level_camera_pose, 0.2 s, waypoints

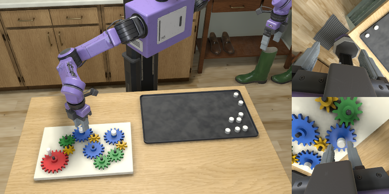R -272 964 860, 0 100 0, -83 0 55, 33. L 566 787 1204, 0 100 0, -75 0 -66, 94. Base. Camera 1912, 0 68 73, 100 1 0
R432741465500600500417500555033 L641697551500600500425500434094 B500500500

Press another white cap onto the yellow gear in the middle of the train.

R443735469503600504418500557033 L642697551
